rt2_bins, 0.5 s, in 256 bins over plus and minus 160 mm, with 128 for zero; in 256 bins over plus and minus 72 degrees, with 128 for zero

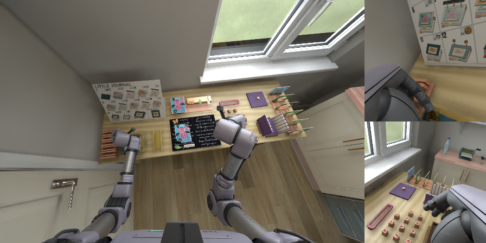R 455 -232 1152, 42 8 -90, 18 -98 0, 96, tips 15 -12 123, 26 105 124, 5 106 125, -16 106 122, -40 102 103. L 433 408 887, 0 0 -100, -55 -84 0, 4, tips 17 -32 124, 21 -57 125, 5 -45 62, -12 -43 55, -28 -40 51. Base. Camera 216 0 1722, 37 0 -93, 1 -100 0

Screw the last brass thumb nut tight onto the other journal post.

0 128 128 128 128 128 128 0 128 128 128 128 128 128 128 128 128 128 128 128 128 128 128 129 128 128 128 128 76 255 127 128 128 128 128 128 128 128 128 128 128 128 128 128 128 128 128 128
